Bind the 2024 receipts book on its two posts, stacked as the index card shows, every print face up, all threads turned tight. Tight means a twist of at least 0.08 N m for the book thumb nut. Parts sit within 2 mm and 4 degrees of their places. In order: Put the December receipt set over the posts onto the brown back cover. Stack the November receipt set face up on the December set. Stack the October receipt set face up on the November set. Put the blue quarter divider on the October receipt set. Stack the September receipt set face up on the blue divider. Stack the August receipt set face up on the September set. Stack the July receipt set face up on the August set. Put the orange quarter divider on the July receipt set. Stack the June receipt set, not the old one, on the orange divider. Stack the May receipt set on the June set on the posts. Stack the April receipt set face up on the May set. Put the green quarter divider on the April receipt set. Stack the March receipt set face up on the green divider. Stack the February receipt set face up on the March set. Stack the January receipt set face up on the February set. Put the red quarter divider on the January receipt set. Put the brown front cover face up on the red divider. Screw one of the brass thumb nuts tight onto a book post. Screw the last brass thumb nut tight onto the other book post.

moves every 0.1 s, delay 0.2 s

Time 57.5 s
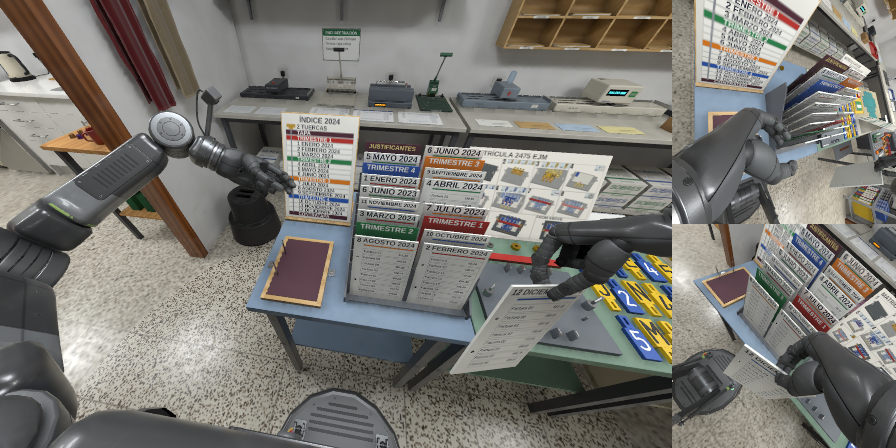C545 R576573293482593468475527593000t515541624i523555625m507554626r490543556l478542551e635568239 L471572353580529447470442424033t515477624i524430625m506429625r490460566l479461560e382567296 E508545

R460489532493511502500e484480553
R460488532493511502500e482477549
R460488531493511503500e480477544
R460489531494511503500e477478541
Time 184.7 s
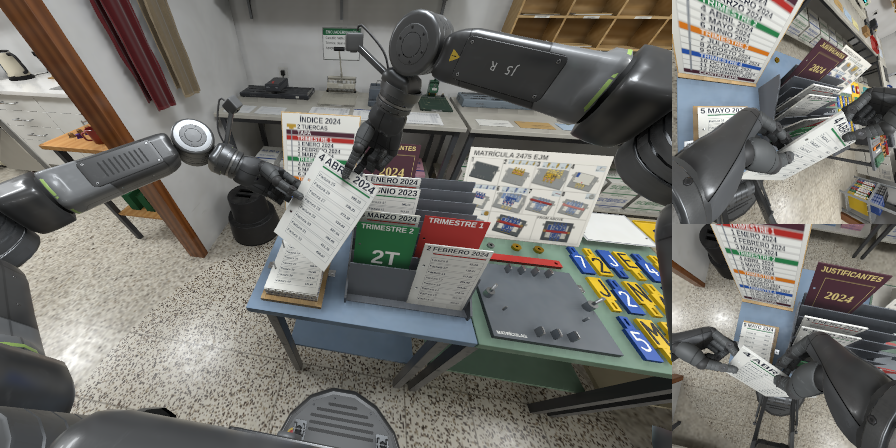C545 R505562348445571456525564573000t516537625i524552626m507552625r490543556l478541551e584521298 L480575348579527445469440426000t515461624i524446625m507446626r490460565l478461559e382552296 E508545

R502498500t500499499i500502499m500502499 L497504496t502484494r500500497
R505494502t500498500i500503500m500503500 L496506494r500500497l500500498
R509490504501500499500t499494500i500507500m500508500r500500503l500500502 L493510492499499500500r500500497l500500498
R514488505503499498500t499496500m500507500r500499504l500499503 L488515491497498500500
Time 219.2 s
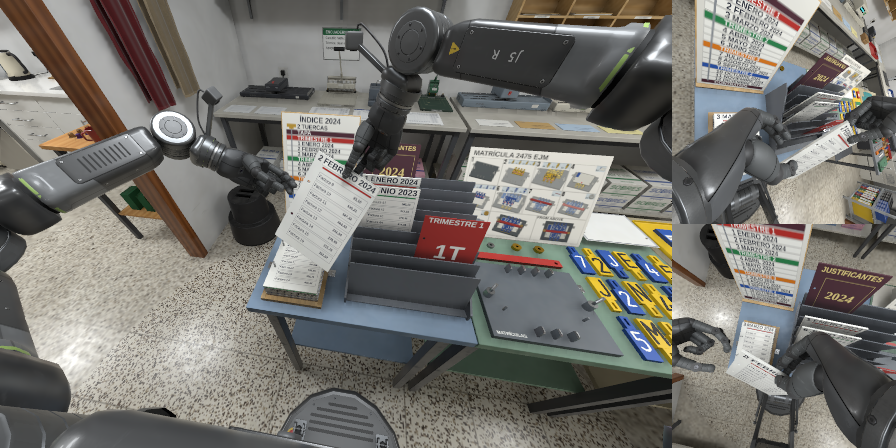C545 R505561348445571456525564572000t515539624i523552625m506553625r490543556l478542551e582515295 L471573352580529447470442424033t515477624i524429625m506429625r490460566l479461560e380552294 E508545

L514502490500498500500i500504500m500504500
L516503488500497499500t500496500i500504500m500505500
L515503489t500497500i500504500m500505500
L513503491t500497500i500504500m500505500
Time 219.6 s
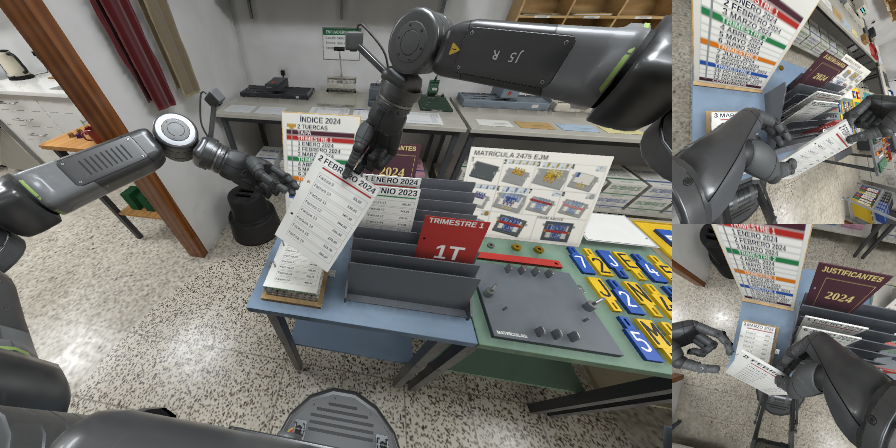C545 R505561348445571455525564572000t515539624i523552625m506553625r490543556l478542551e583515295 L474573351581528448471442423027t515474624i524432625m507432625r490460566l479461560e380552293 E508545

L511503493t500497500i500505500m500505500
L508502495500499500500t500497500i500505500m500505500
Lt500497500i500505500m500505500
Lt500496500i500505500m500505500
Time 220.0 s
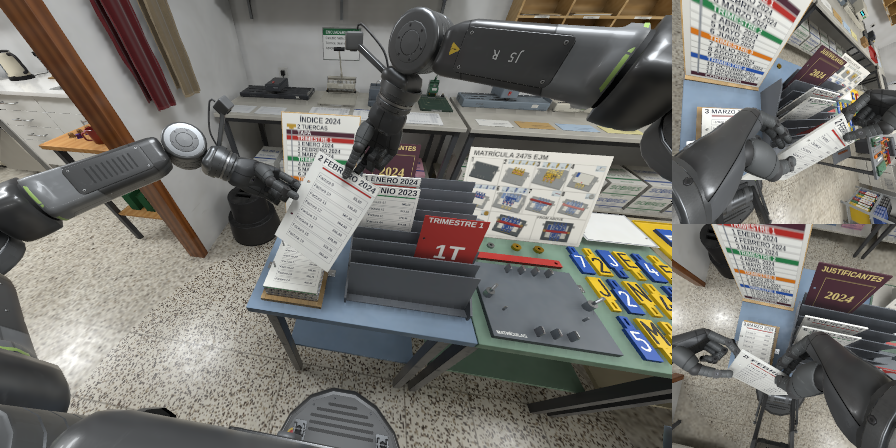C545 R505561348445571456525564573000t515539624i523552625m506553625r490543556l478542551e583515295 L478575348582528450472443423019t515471624i524437625m506437625r490460566l479461560e380553293 E508545

Li500505500m500505500
Lt499496500i500505500m500505500
Lt499496500i500505500m500505500
Lt500496500i500505500
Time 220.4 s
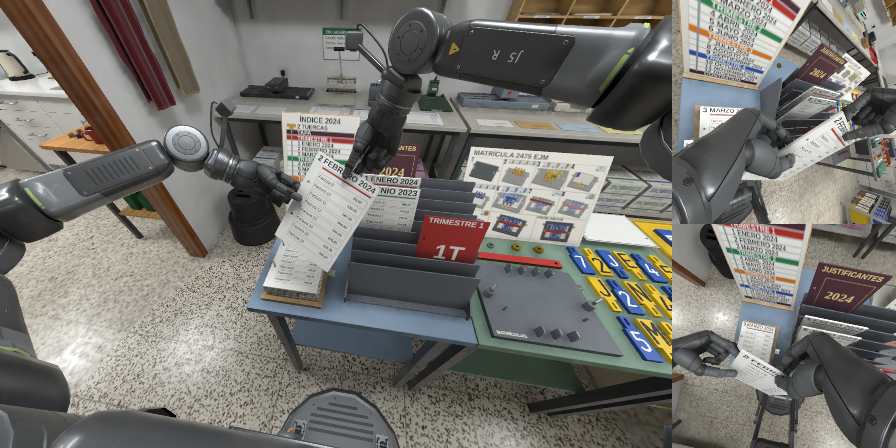C545 R505561348445571455525564572000t515539624i523552625m506553625r490543556l478542551e582515295 L480575347582527450473443423007t516466624i524444625m506444625r490460566l479461560e380553293 E508545

Rt502511496i499495498m500495497 Lt500499500i500501500m500501500
R500500498t501500500i500500501m500499500 L501500498t501493498i499503498m499503498r500500499l500500499
Rt500499500i500501500m500501500 L500501497t502486495i498505497m499506496r500500497l500500497
R500501497t500499500i500502500m500502500 L498502496t502483493i498507496m499508495l501500497
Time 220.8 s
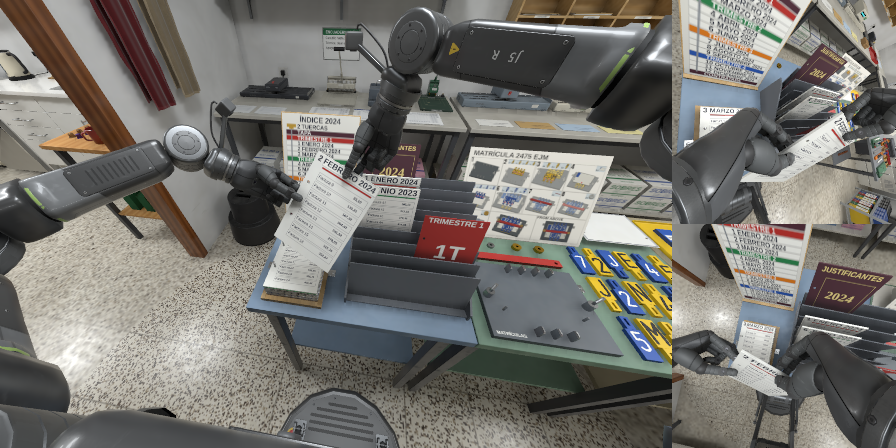C545 R505561348445571455525564572000t514539624i523552625m506553625r490543556l478542551e583515295 L480575347582528450473443423002t515465625i524448626m507448626r490460566l479461560e380553293 E508545

R502498499t500499499i500505500m500502499 L497503495t502484494i498507497r500500497
R505494501t500498500i500503500m500503500 L496506494i498508497m499509496r500500497l501499497
R507491503t500495500i500506500m500506500r500498504l500499503 L493510493499500501500
R508490504t500497500r500499504 L488517491497499501500r500500497l500500498
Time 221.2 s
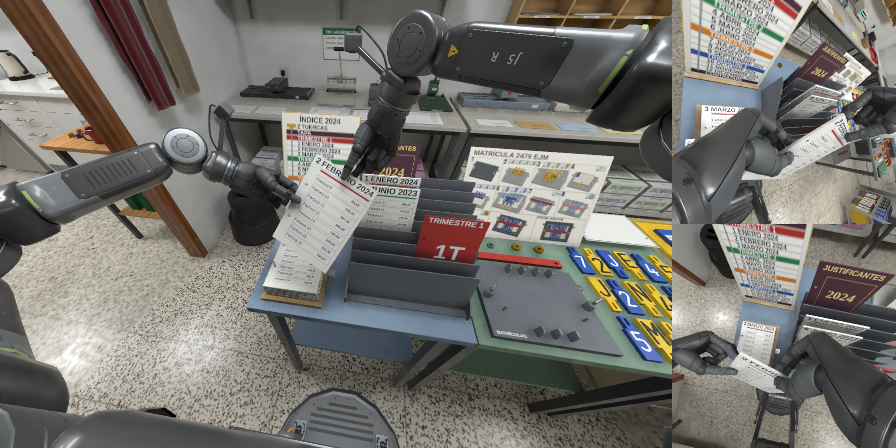C545 R505562348445571455524564572004t515536624i524555626m506555625r490543556l478542551e583515295 L479576346582528451473443423000t515462624i524448625m506448625r490460563l479461557e379553292 E508545

R509490506501500499500r500498507l501498506 L486521494493497500500m500507497r500500497l500500498
R510491507503499498500l501499503 L487523499488494500500e496503494
R511494507504498496500r500500503 L489524504484492501500t501484494r500499497l500499498e500501500
R512498507505497495500r500500502l500500502 L489524506483491501500
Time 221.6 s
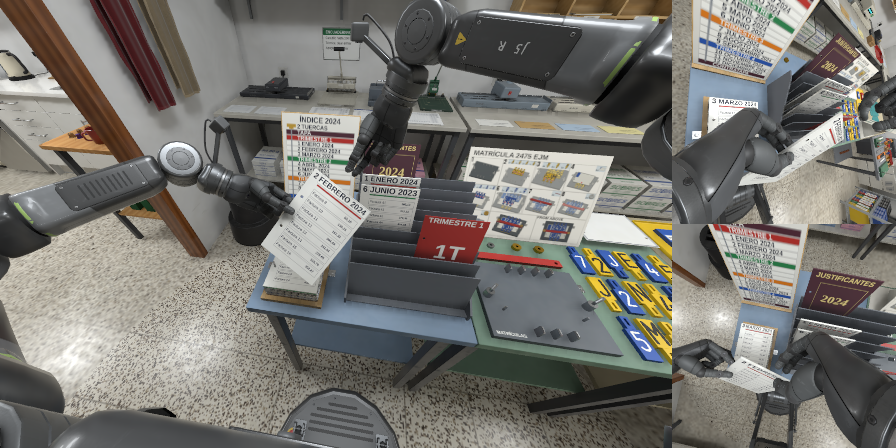C545 R508558350445571456525564573013t514533624i524561626m507561625r490541560l478540554e582515295 L474583344583526451475439425000t515463624i524448625m505449625r490460560l479461554e376555288 E508545

R511500508506497494500r500500502 L490525506482491501500
R511501508507497494500r500500502 L489524505482491501500r500499499l500499499
R511501507507496494500r500500502l500500502 L489524505483492501500
R511501507507496494500 L488524505483492501500
